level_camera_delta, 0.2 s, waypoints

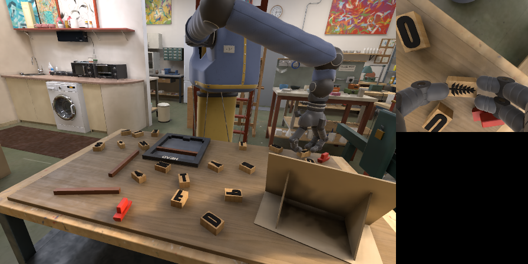R 458 346 714, -1 100 0, 95 0 30, 37, tips 0 -30 159, 15 29 160, -15 29 160. Base. Camera 1266, 1 36 93, 100 -3 0

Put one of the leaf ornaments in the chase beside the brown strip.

R466479498500513500486t500511495i500491497m500491497 B500500500
